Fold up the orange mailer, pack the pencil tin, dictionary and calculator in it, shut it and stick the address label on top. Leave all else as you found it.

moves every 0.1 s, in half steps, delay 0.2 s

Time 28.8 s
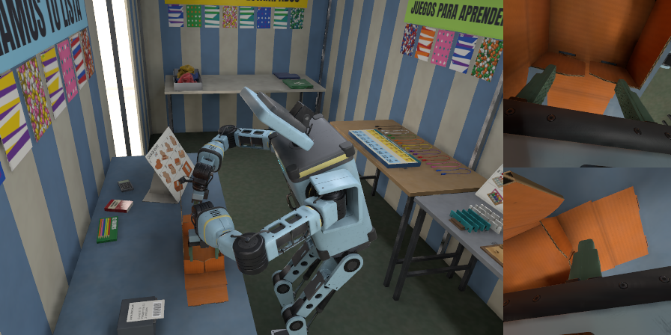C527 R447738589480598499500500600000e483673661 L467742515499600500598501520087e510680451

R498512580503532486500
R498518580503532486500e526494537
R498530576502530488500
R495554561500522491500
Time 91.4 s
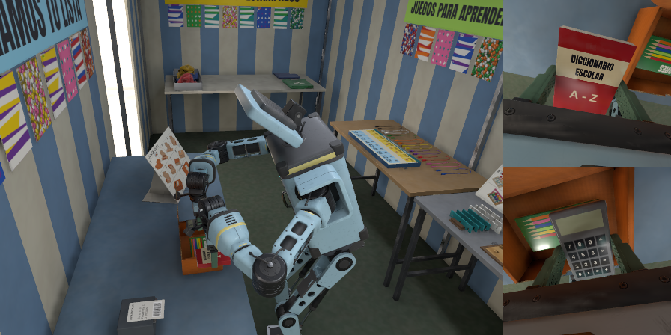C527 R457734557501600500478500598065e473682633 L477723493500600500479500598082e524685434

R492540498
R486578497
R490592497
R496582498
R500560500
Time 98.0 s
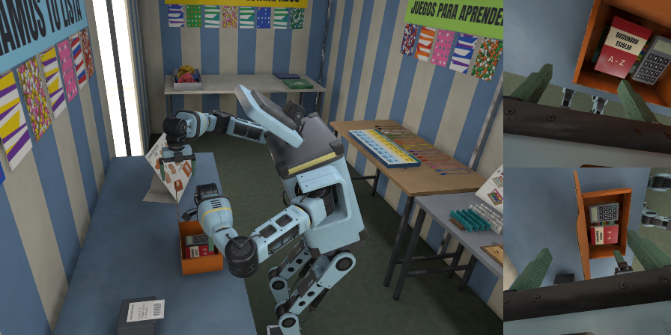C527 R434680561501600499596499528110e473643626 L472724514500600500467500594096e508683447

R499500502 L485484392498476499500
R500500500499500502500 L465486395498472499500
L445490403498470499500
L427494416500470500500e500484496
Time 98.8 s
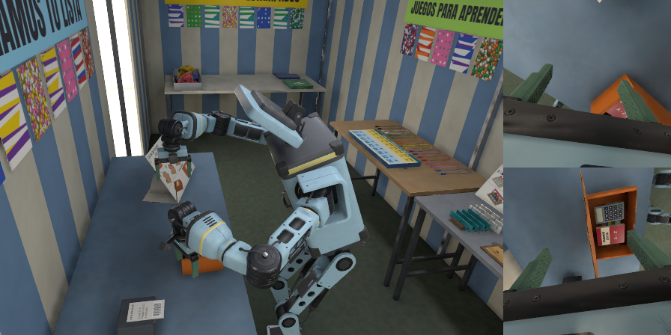C527 R433680561500600500596500527110e473643625 L451720476501600500432501573096e516677437

L395504535498462504500
L412502566498462504500
L438500591498464504500
L460498608498468504500
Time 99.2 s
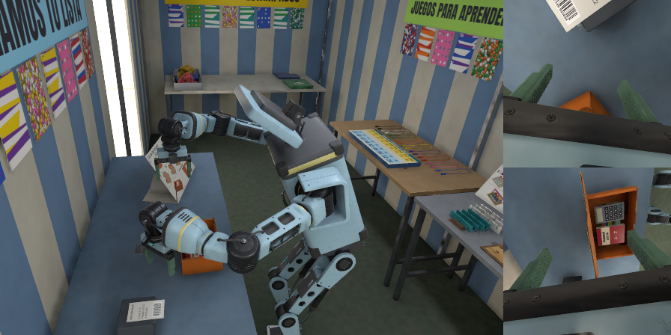C527 R433680561500600500596500527110e473643625 L430721481502600500414501551096e501676453

L479496616498472504500e461498568
L490496590501480503500e476496549
L499498545501490503500
hold
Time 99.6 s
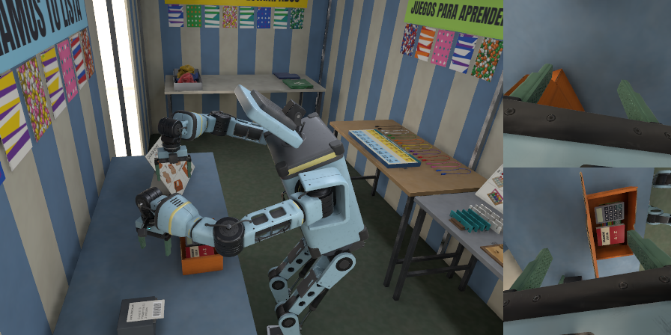C527 R433680561500600500596500527110e473643625 L425720502500600500406500534096e493676465

L500502500500500500500
hold
hold
R504544497500504500460 L504500497500500500515
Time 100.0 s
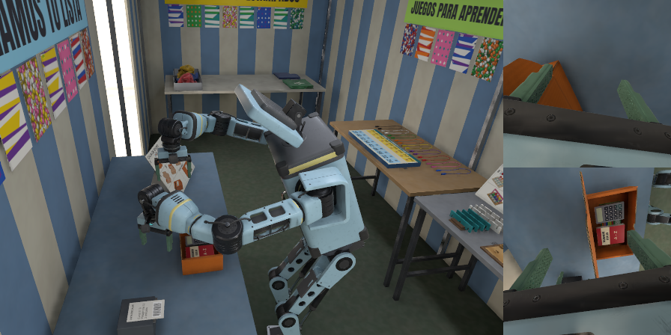C527 R433680561500600500596500527110e473643625 L425720504500600500405500531096e492676468

R506584494500506500460 L506500492
R505584496499506506460
R504552497496504516460
R504532500492504528460
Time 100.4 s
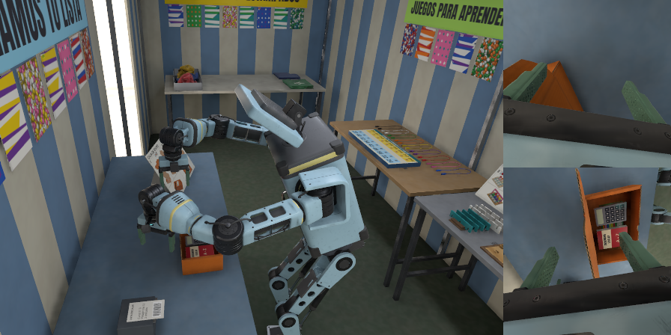C527 R433693560498600500597502524075e472649627 L426720503500600500405500531110e493676467

R504520502491502538460
R504514502491502547460 L500500500
R504514502489502551460
R504516502488500552465
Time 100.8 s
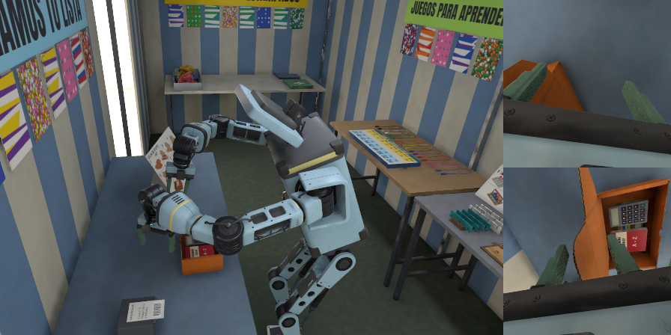C527 R434698561471596495593529521043e472650637 L426720504500600500405500531110e493676467

R502516501487500554500
R502520501487502554500
R500520500487502550500
R498516499492500532500
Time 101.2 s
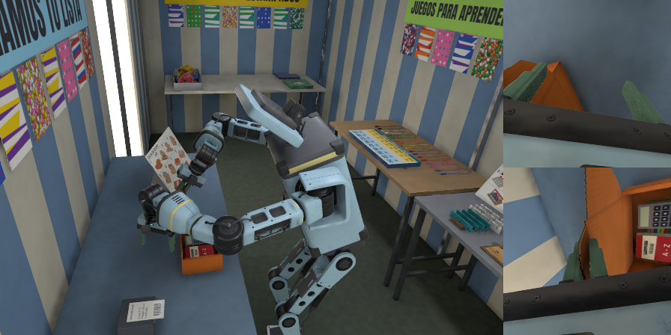C527 R435700561436576487574565516008e473652645 L426720504500600500405500531110e493676467

hold
hold
hold
R487502500509498480540
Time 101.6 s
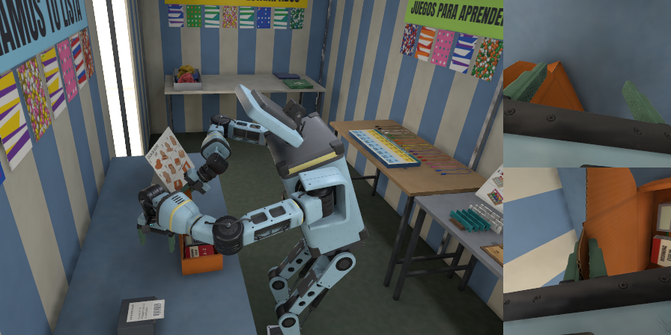C527 R435702560427566483565575514008e473655646 L426720503500600500405500531110e493676467

R478500499516494457540
R477502501518492446540
R486506501516494445540
R495508504515492447540
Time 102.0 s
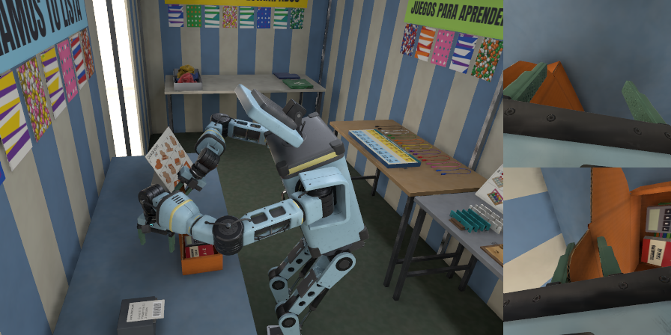C527 R432702561446584488581555522044e473652644 L426720503500600500405500531110e493676467

R503514506515490447540
R515524510517486448537
R526530511514478453500
R536536517510468469500
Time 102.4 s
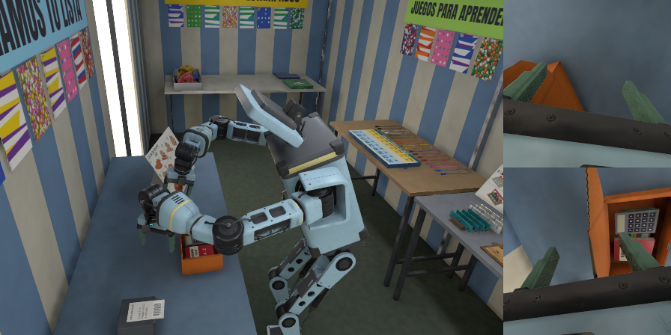C527 R433706562484599496593516533102e471654636 L426720503500600500405500531110e493676467

R541546522507458483500
R532562521504456493500
R518570517501460498500
R508574511500474500500e499530511
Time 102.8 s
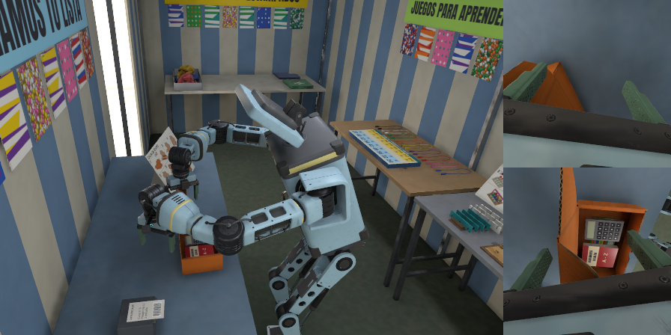C527 R441714565500600500581500558110e471659636 L426720503500600500405500531110e493676467

R503568504499488502500
R499544502501496503500
hold
hold
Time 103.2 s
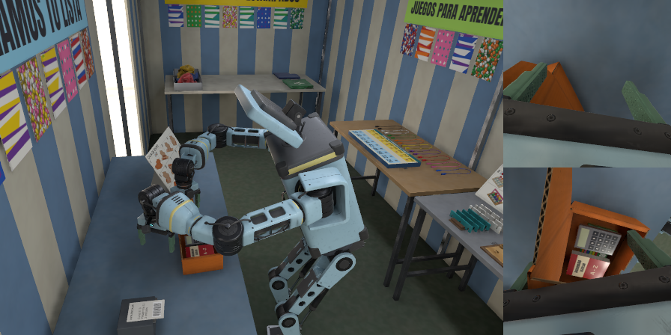C527 R441724566499600499574501568110e471663638 L426720503500600500405500531110e493677467

hold
L520502497500496500500
L540500494500494500500
L541500495
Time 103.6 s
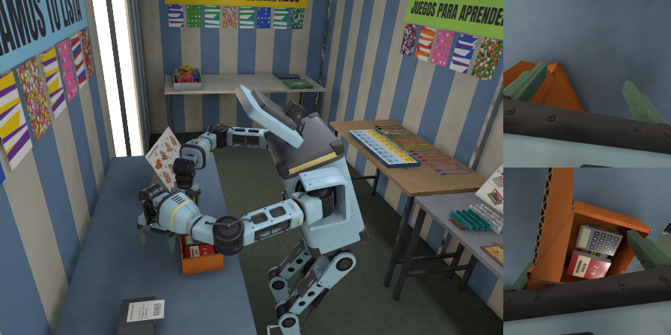C527 R441724566498600498574502568110e471663638 L427720503500600500405500530110e494677466

L532500499
L529502504
L532502508
L532502517
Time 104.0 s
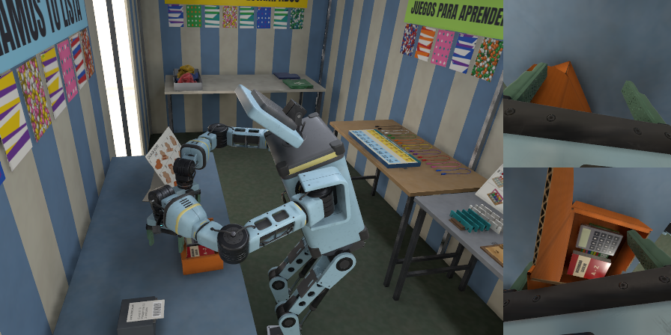C527 R441724566498600498573503568110e471663638 L435720503499600500404499528109e497680459

L528500524e506500494
L524500536e498498504
L518500546
L506504553
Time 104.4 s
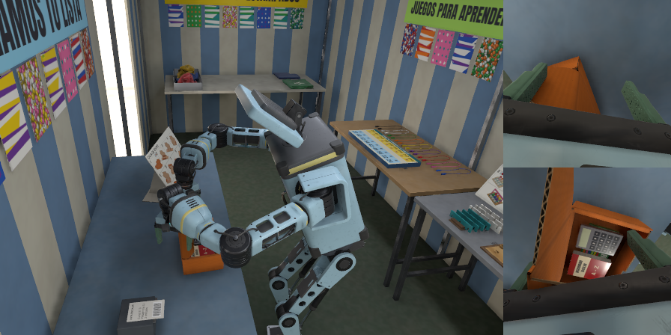C527 R441724566498600498573503568110e471663638 L442720508499600500404499529110e499680458

L491506550
L487516532
L489524512
L493530501
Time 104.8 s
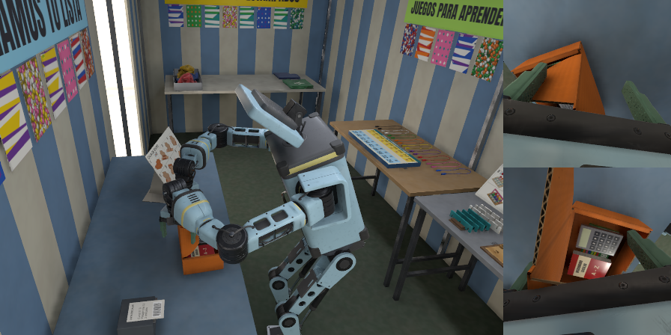C527 R441724566498600498573503568110e471663638 L443721517500600500404500529110e496681463

L496530500
L497524501
R501520503 L498524499
hold
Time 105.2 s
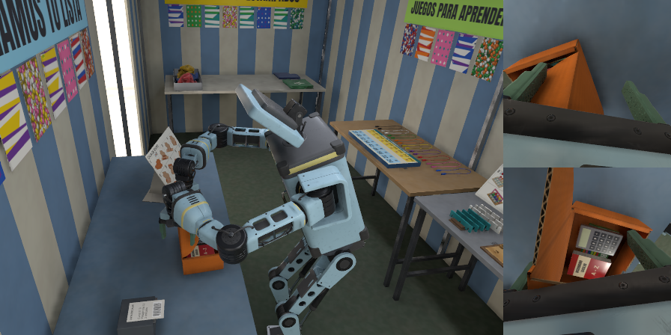C527 R442724566498600498573503568110e471663638 L442724518499600500404499529110e496683464

hold
R500496509505498496500
R493478517503496495500
R462474537493498496500
R430480551482500495500
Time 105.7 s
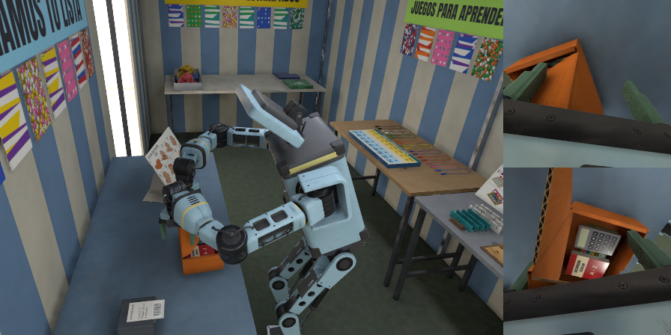C527 R442723567500600499572501569110e471663638 L442724518499600500404499529110e496683464

R412492559479500493500
R408496553479500493500
R408498528486500497500
R409498501493500501500e491516441
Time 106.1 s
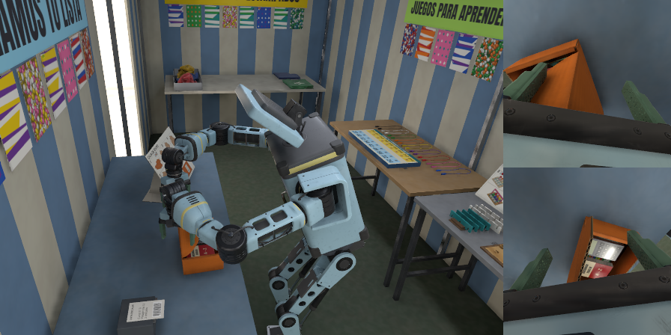C527 R428719578504599487572506569110e472664645 L442724518500600500404499529110e496683464

R431502472497500501500e489514419
R466504450
R500502453
R528500481
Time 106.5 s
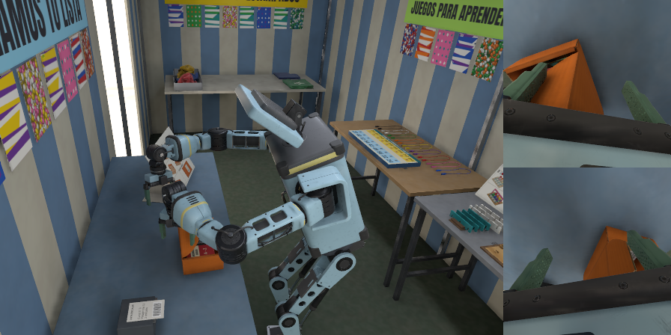C527 R412719577505598481572509568110e471667636 L442724518500600500404500529110e496683464

R542502507500500500500
R542502511
R537502504
R536502497
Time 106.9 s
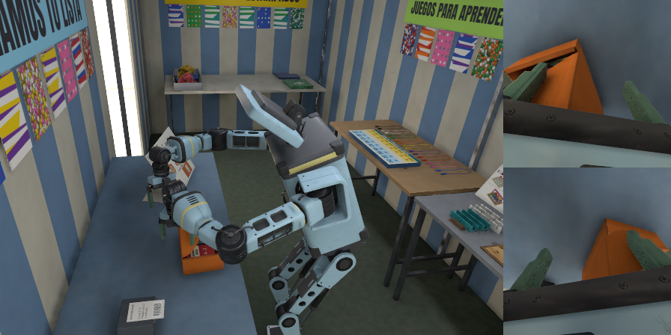C527 R419719574504598481572510569110e471667638 L442724518499600500404499529110e496683464

R537502486
R538504475
R533504463
R521506452
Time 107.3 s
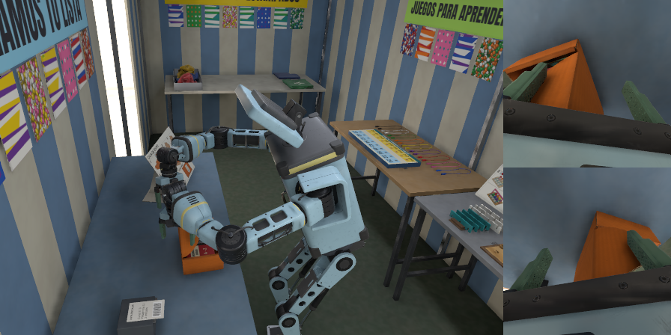C527 R427719571504598481572510569110e472668642 L442724518499600500404499529110e496683464

R509510457
R500520475
R496526491
R496522498
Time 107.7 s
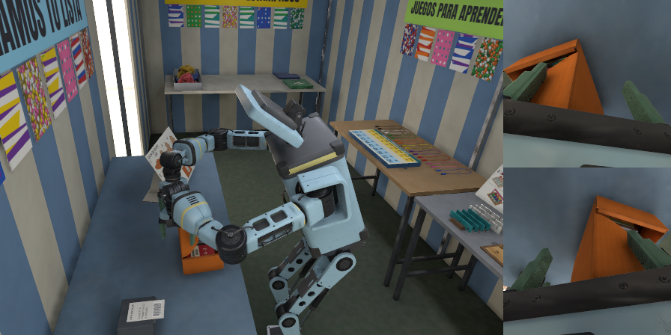C527 R430721564505598482572509569110e471669638 L442724518500600500404499529110e495683464

R496516498
hold
hold
R514506503501502512500 L515516506504498514500
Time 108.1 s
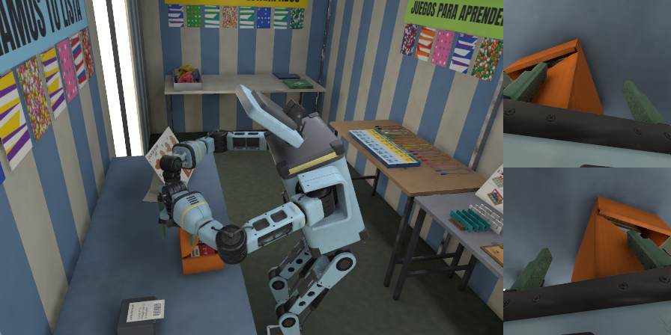C527 R430724563505598481572510569110e471670637 L442724518500600500404499529110e496683464

R532506504501504523500 L535510512509498525500
R547510505500504525500 L547512514510498528500
R551516502499502522500 L548516512509498525500e538520455
R550524504499502522500 L546526511504498522500e535518464
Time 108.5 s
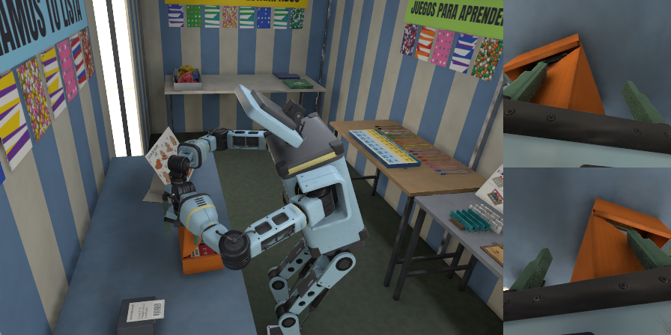C527 R436724565491598482571519567110e472669645 L448724520486599505405485528110e500686457

R545532508499502520500 L541532508501500519500e529520475
R537536511500502518500 L525526495502500501500
R529538513500502516500 L505518478504500480500
R518536517498502512500 L492512477507502470500
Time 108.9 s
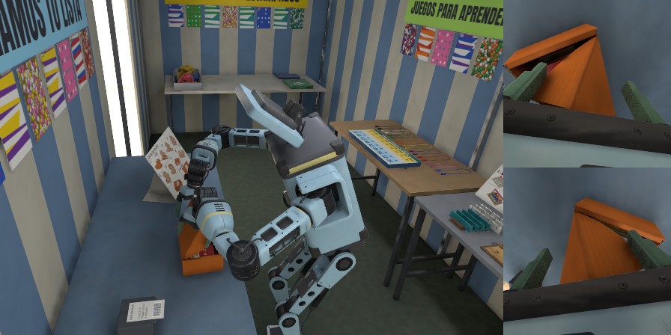C527 R446729566476595481568530567110e474671652 L456728521476597505407475527110e506689452

R513534518497502510500 L490516485508502468500
R507522513499500506500 L490522493507502470500
R502510505 L491528495507502470500
R498504504499500502500 L490532497507502470500
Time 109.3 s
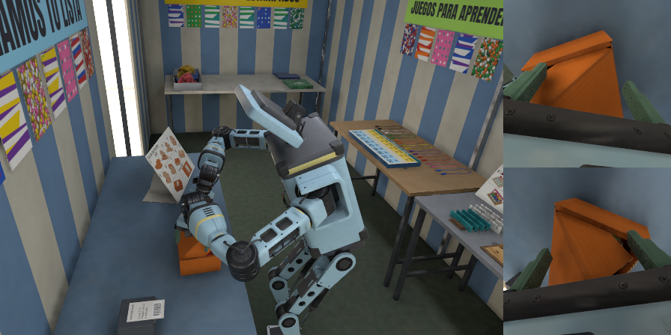C527 R449734569469593480566536566110e476674656 L454731518498599510404495528110e504689454

L490530497507500470500
L495518502505500482500
hold
hold
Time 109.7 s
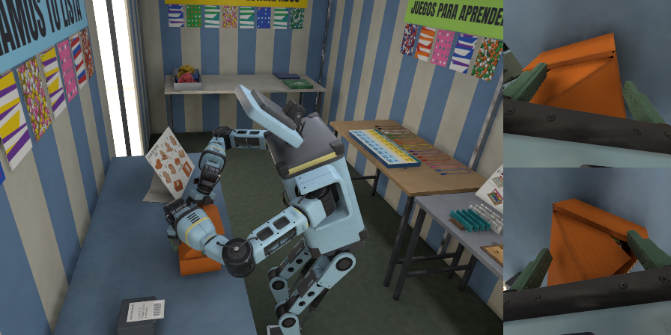C527 R449734569468593480566537566110e476674656 L453737517518597515405513529110e501691459

hold
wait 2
L498502499
hold
L498502499
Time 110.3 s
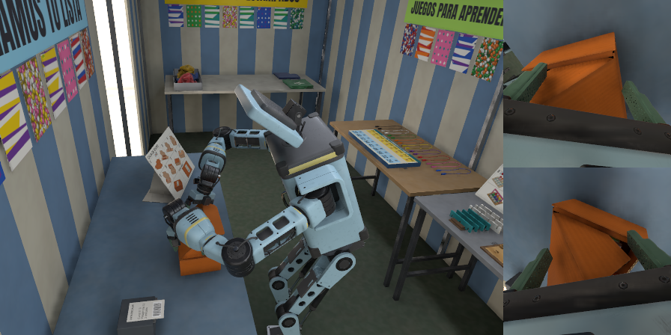C527 R449734569468593480566537566110e476674656 L453737518517597515405512529110e501691459

hold
hold
L490518502
L485532503
L494530508
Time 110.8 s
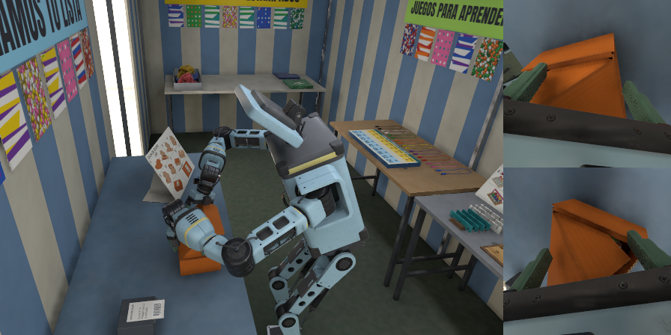C527 R449734569468593480566537566110e476674656 L452737517517597515405512529110e501691459

R501496503 L506520510
R510464515 L508520506
R523428526497500501500 L505520503
R526408528494500503500 L504518502
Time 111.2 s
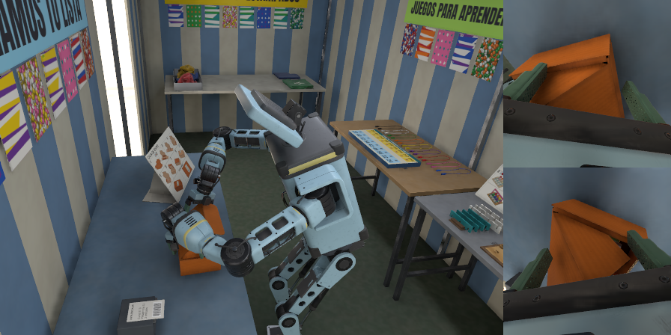C527 R450733570468593480566537566110e477673658 L451743519517597515405513529110e501694461

R523404521491500504500e516452542 L504518502
R520402518488498505500e519452537 L504518502
R519408515488498505500e520458538
R511442508
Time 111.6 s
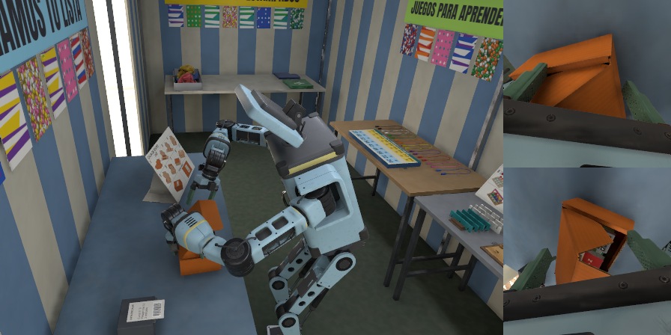C527 R454716574466591476565541564110e479665665 L452743519519597515405514529110e501694462

R504480502497500501500
hold
hold
hold
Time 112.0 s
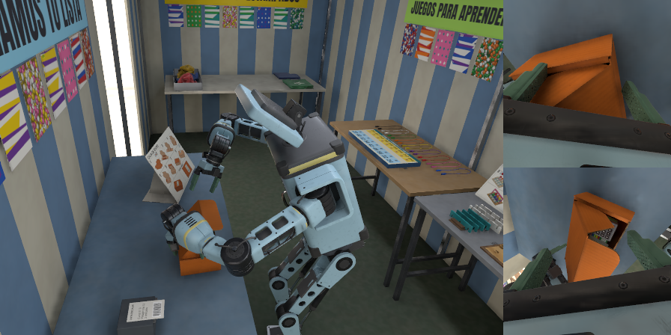C527 R457703576464589470563546562110e482660670 L452743519519597515405515529110e501694462

hold
R510504460500500500460
R520508420500498500460
R527512403500498500460
R528516413500500500468
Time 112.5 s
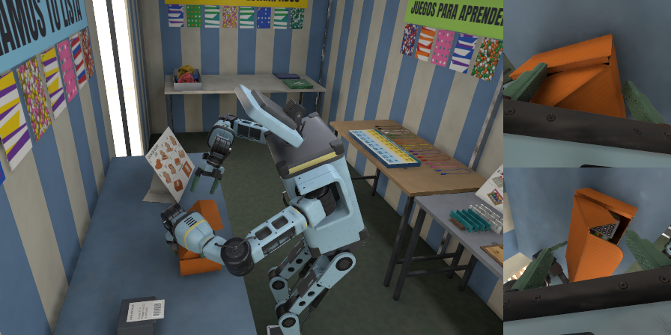C527 R459704568464589470563546562092e478660662 L452743519520597514405515529110e501694462

R527530444
R523546474
R517552489e496524486
R511552492
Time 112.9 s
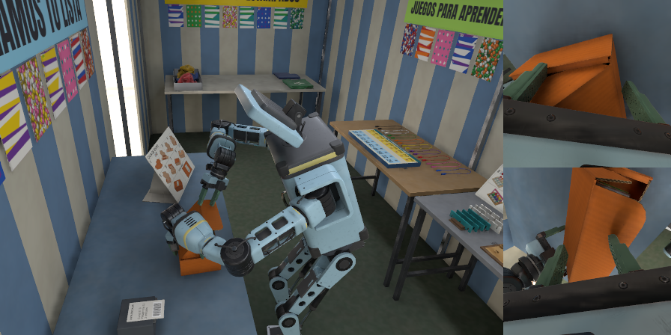C527 R465710556464589470563546562060e473663648 L452743519520597514405515529110e501694462

R498546495
R488542493
R479534493
R472528492
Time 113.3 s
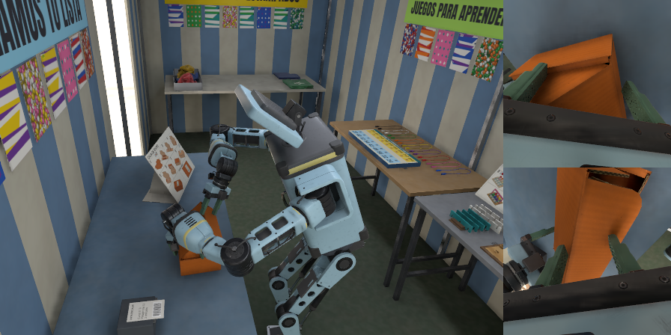C527 R466720554464589470563546562060e473668647 L452743519519597514405515529110e501694462

R472524492
R474520493
R481514497
hold
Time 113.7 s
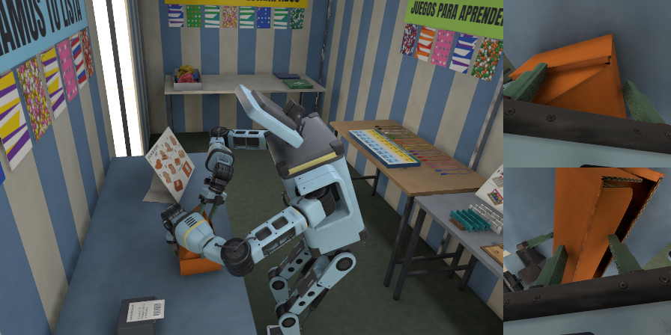C527 R461725553465589470563546562061e473671646 L452743519519597514405515529110e501694462

hold
hold
R498522499500496500500
R502542501500494500500
R508552502
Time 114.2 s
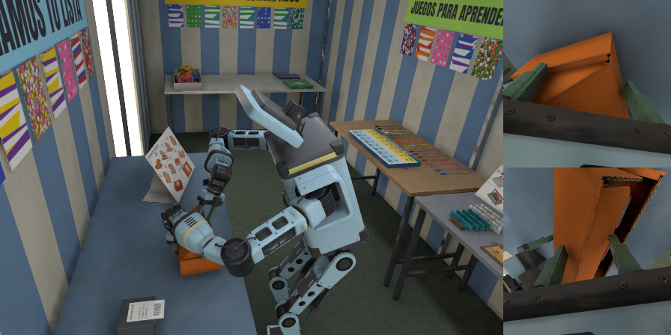C527 R460726553465589470563546562061e473672646 L452743519519597514405515529110e501694462

R512546504
R519528508502498501500
R527508510
R536496513e500492504
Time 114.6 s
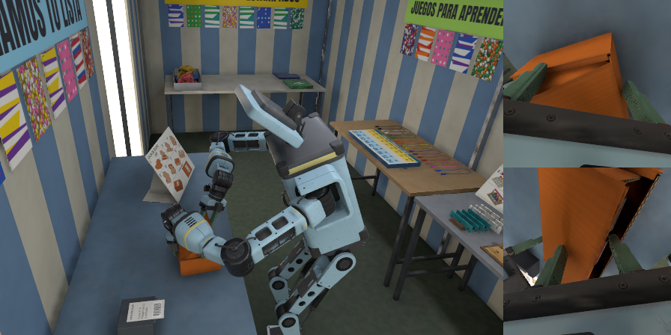C527 R463734553465588468562547563062e474677647 L452743519519597514405515529110e501694462

R541496513
R531516510
R517542507 L501510498
R505552503 L501482485498494512500e513488471
